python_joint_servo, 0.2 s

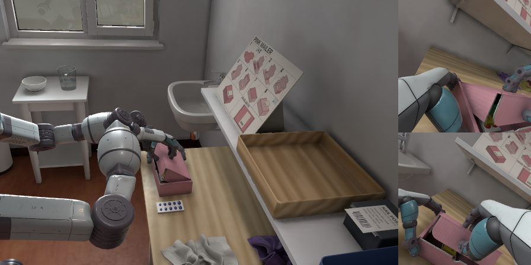R joints 107 3 -80 96 24 -95 81, 746 263 901, 23 1 -97, 97 4 23, 39, tips 22 47 152, 30 106 154, 6 106 154. L joints 53 46 -8 87 95 -56 16, 797 353 815, 2 -85 -53, -100 -3 0, 119, tips 22 23 146, 29 -135 149, 6 -129 155. Torso joints 346. Base. Camera 580 -917 1746, 23 83 -51, 97 -22 8
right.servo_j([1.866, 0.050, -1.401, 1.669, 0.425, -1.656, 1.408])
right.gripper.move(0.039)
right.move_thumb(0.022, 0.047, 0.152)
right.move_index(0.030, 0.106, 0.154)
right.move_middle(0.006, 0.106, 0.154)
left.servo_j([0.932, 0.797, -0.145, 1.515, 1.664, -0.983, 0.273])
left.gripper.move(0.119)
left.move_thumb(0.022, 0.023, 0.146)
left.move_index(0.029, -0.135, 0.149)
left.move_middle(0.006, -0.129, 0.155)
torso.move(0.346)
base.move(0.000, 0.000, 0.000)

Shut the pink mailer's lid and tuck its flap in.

right.servo_j([1.849, 0.062, -1.466, 1.704, 0.322, -1.640, 1.471])
right.gripper.move(0.021)
right.move_thumb(0.022, 0.059, 0.148)
right.move_index(0.030, 0.105, 0.155)
left.servo_j([0.934, 0.798, -0.147, 1.511, 1.665, -0.987, 0.273])
left.move_thumb(0.020, 0.019, 0.147)
left.move_index(0.030, -0.131, 0.151)
left.move_middle(0.006, -0.120, 0.156)
